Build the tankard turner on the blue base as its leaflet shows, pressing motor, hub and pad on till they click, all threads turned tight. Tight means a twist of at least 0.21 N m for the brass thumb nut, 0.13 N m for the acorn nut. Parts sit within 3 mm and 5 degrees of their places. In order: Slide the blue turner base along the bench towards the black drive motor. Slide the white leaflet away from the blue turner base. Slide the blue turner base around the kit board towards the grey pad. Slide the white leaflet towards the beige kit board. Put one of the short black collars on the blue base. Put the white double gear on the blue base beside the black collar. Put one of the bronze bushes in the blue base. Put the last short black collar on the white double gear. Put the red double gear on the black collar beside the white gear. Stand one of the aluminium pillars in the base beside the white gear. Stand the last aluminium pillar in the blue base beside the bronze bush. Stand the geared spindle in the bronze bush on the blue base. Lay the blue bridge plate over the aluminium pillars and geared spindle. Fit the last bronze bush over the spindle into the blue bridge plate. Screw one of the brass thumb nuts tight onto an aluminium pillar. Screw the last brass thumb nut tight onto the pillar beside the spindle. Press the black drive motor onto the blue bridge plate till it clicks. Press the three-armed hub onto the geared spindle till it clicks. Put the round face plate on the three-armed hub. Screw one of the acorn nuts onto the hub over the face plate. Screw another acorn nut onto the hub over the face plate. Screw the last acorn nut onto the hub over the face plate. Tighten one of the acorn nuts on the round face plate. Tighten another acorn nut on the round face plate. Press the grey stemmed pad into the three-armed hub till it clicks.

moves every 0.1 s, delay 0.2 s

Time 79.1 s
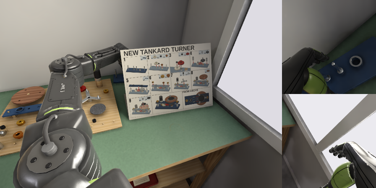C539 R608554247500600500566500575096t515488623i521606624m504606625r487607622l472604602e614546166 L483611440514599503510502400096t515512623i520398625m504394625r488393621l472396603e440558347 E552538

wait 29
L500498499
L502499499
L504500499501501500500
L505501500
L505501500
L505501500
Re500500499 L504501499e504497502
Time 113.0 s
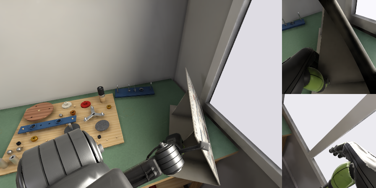C539 R608554247500600500566500575096t515488623i521606624m504606625r487607622l472604602e614546167 L544637326547588505508501400000t499463622i520455621m503452624r488448622l469451609e458635285 E552538

hold
hold
Lt512462482i499518489l509499499
B500494500
Li499518488r501506498l509498500 B502482500
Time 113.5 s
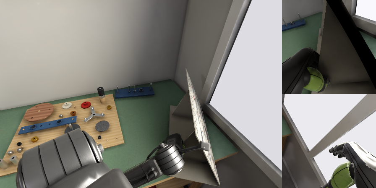C539 R608554247500600500566500575096t515488623i521606624m504606625r487607622l472604602e614546167 L544637326547588505508501400000t499463622i520455621m504452624r488448622l469451609e458635285 E552538

R501500497 L501498499l508497500 B504469500
Lt512462482l504497500 B505463500
B504465500
Lt511462482i499520487l502497500 B502476500
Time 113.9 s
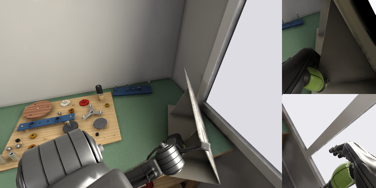C539 R608554246500600500566500575096t515488623i521606624m504606625r487607622l472604602e615546165 L544637326548588505508501400000t499463622i520454622m504452624r488449622l473448609e460635284 E552538

hold
Lr500503499l498499500
L493500506500502499500
hold
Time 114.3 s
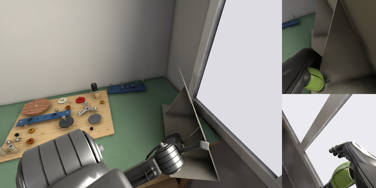C538 R607554248500600500566500575096t515488623i521606624m504606625r487607622l472604602e613545170 L542637328547588505508502400000t498463622i520454622m504452624r488449622l475445609e456635287 E552538

hold
L506497496
hold
hold
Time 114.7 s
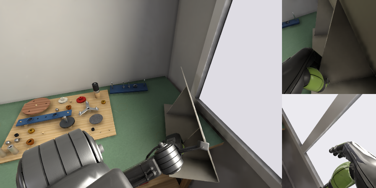C539 R608554247500600500566500575096t515488623i521606624m504606625r487607622l472604602e614546167 L544637327548588505507502400000t498463622i520454622m504452624r487449622l473445609e458635285 E552538

hold
hold
L499501500
L500504500
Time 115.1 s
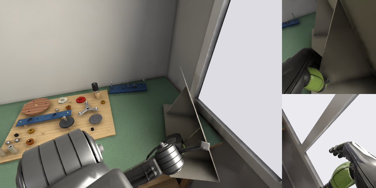C539 R608554247500600500566500575096t515488623i521606624m504606625r487607622l472604602e614546167 L544637327548588505507502400000t498463622i520454622m504452624r487449622l473445609e458635285 E552538

L499505500
L499504500i499521486r501504498
R499499500
hold
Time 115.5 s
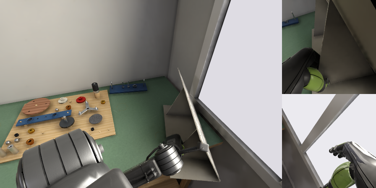C538 R608554247500600500566500575096t515488623i521606624m504606625r487607622l472604602e614546167 L544639327548588505508502400000t498463622i520454622m504452624r488449622l473445609e457635285 E552538

hold
L499500500500500500500t505479493i499511494m501507496r500501500
Lt500499500i500501500m500501500r499500500
Lt500502500i500498500m500498500r500498500l500498500
Lt500503499i499496500m499496500r500495500l500495500
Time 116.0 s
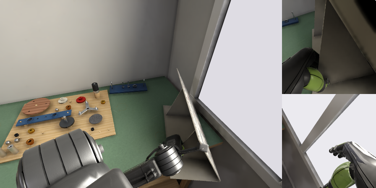C539 R608554247500600500566500575096t515488623i521606624m504606625r487607622l472604602e614546167 L544639327548588505508501400000t499464623i521454622m504452624r488449622l473445609e457635284 E552538

Lt505508500i500487501m500487500r501488500l500492500
Lt512516500i500474502m500482500r501485500l498484501
Lt513513502i500480503m500484501r500489499l499487501
Lt510506501i500489502m500489501r500490499l500490500
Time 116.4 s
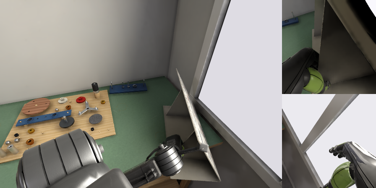C539 R608554247500600500566500575096t515488623i521606624m504606625r487607622l472604602e614546167 L544639327548588505508501400010t501470623i521446623m504444624r488441622l473439609e457635284 E552538

Lt506500501i500498501
Lt503498500
hold
Lt501499500m500499500
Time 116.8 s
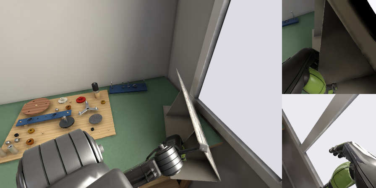C539 R608554247500600500566500575096t515488623i521606624m504606625r487607622l472604602e614546167 L544639327548588505507502400035t513479624i521429625m504430625r488429621l473426609e457635284 E552538

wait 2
L495499500500500502500
L488499500500500504500
L482500500500500505500
L479500500499500506500
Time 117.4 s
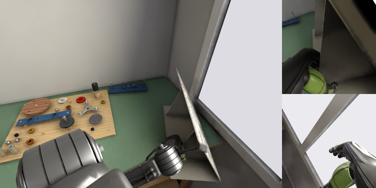C539 R608554247500600500566500575096t515488623i521606624m504606625r487607622l472604602e614546167 L541639327545589505507502400034t515478624i521429625m504428625r488429621l473426609e456635285 E552538

L478500501499500507500
L478499502500500507500
L477497509500500506500
L478493519499500504500e487494516
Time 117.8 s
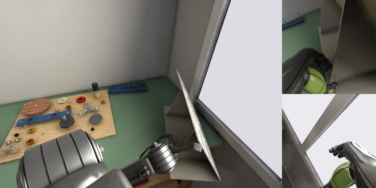C539 R608554247500600500566500575096t515488623i521606624m504606625r487607622l472604602e614546167 L532640327536593504507502400034t515478624i521429625m504428625r488429621l473426609e451634285 E552538

L479490527499501501500e486491520
L480487532499501500500e486491520
L481486535e489491520
L481486538e491491521
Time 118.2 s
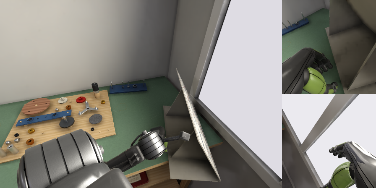C539 R608554247500600500566500575096t515488623i521606624m504606625r487607622l472604602e614546167 L523636337533594502506500400034t515478624i521429625m504428625r488428621l473426609e445631293 E552538

L480486542500499501500e493490523
L480486546500498502500e496489525
L481486547500498502500e498488526
L481486548500497502500e499487527
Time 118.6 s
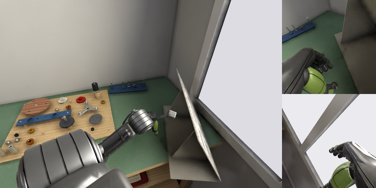C539 R608554247500600500566500575096t515488623i521606624m504606625r487607622l472604602e614546167 L515631356532595502507500400034t515478624i521429625m504428625r488428621l473426609e442626303 E552538

L481485549500497502500
L481486549500497503500
L482487550
L484490550501498502500
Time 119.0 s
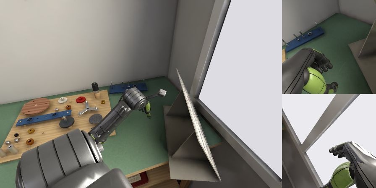C539 R608554247500600500566500575096t515488623i521606624m504606625r487607622l472604602e614546166 L507625377528596502511499401034t515478624i521429625m504428625r488428621l473426609e442620314 E552538

L485493551501498503500
L487497552500498503500
L488499552500498503500
L489499552501498503500
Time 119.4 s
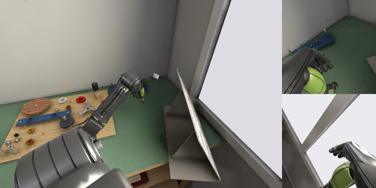C539 R608554247500600500566500575096t515488623i521606624m504606625r487607622l472604602e614546166 L500623399525597502513499401034t515478624i521429625m504428625r488428621l473426609e445613325 E552538

L489499553501498503500
L489500552501498503500
L489499550501498503500
L490499546501498503500
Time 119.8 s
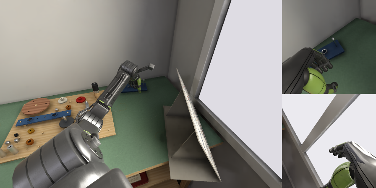C539 R608554247500600500566500575096t515488623i521606624m504606625r487607622l472604602e614546166 L495623423521598502515499401034t515478624i521429625m504428625r488428621l473426609e451603336 E552538

L492499539501498503500
L494499527
L497499515501499502500
L499499505
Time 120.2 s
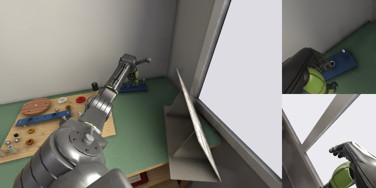C539 R608554247500600500566500575096t515488623i521606624m504606625r487607622l472604602e614546166 L491623439518598502518499402034t515478624i521429625m504428625r488428621l473426609e461593344 E552538

hold
hold
hold
hold
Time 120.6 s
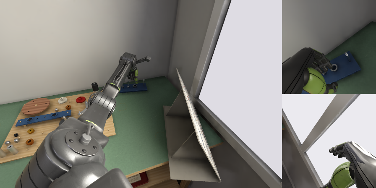C539 R608554247500600500566500575096t515488623i521606624m504606625r487607622l472604602e614546166 L491623441516599503518500402034t515478624i521429625m504428625r488428621l473426609e462591345 E552538

L501498498
hold
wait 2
L500498499 B502504498
B508514493
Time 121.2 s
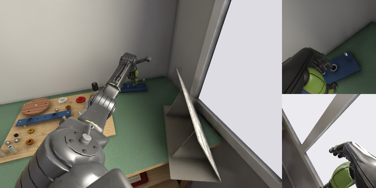C539 R608554247500600500566500575096t515488623i521606624m504606625r487607622l472604602e614546166 L491623441516599503518500402034t515478624i521429625m504428625r488428621l473426609e462592345 E552538

B515526488
B519532485
B516528488
B509515494
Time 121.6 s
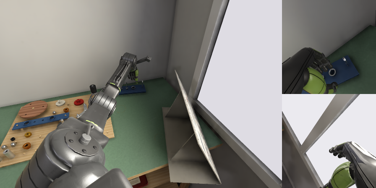C538 R608554248500600501566500575096t515488623i521606624m504606625r487607622l472604602e613546170 L492622443516599504518501402034t515478624i521429625m504428625r488428621l473426609e463591350 E552538

hold
hold
hold
hold
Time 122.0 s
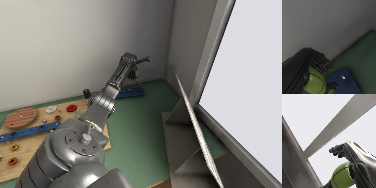C539 R608554245500600499566500575096t515488623i521606624m504606625r487607622l472604602e614546161 L492624439517599502518499402034t515478624i521429625m504428625r488428621l473426609e462592342 E552538

hold
hold
hold
hold
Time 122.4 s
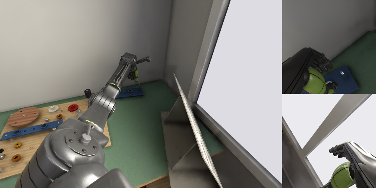C539 R608554247500600500566500575096t515488623i521606624m504606625r487607622l472604602e614546167 L492623442516599503518500402034t515478624i521429625m504428625r488428621l473426609e463591346 E552538

hold
R500499497 L500497497
Lt500502501i500496501m500502499
Lt500511502i499486502m501515490r500509496l501504500
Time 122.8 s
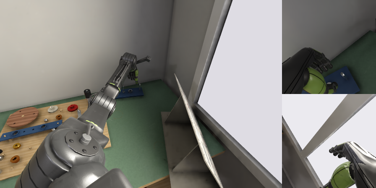C539 R608554247500600500566500575096t515488623i521606624m504606625r487607622l472604602e614546166 L491623441516599503518500402034t515478624i521429625m504428625r488428621l473426609e462591345 E552538

Lt500523501i496474501m502527471r501523482l504521492
Lt501529499i495471498m502524459r502530461l507534474
Lt501524497i496479496m502513462r502521451l505530457
Lm501501479r501509468l502514460
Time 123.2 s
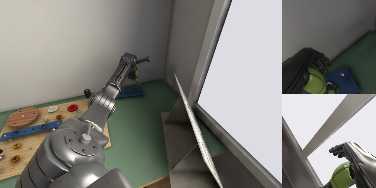C539 R608554247500600500566500575096t515488623i521606624m504606625r487607622l472604602e614546166 L492623441516599503518500402049t515493626i518409628m505450606r489445610l475440605e462591345 E552538

Lm500500490r500501484
Lr500500495l500498493
L500499499r500499496l500499497
L500505499r500500498
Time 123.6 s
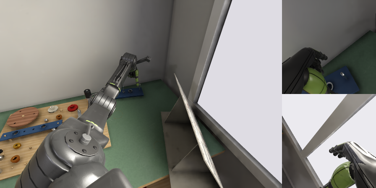C539 R608554247500600500566500575096t515488623i521606624m504606625r487607622l472604602e614546166 L491623441516599503518500402072t515512623i516394624m506456576r490461569l478462561e462591345 E552538

L499513499r500500499
L499521499
L499525499l501500500
L499528499
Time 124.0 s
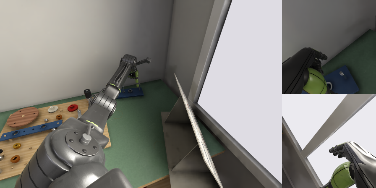C539 R608554247500600500566500575096t515488623i521606624m504606625r487607622l472604602e614546166 L491628442516599503518500402072t516512623i516394624m506457575r490460566l478461559e463593344 E552538

L500527499
L500522499
L499518499
L499509499
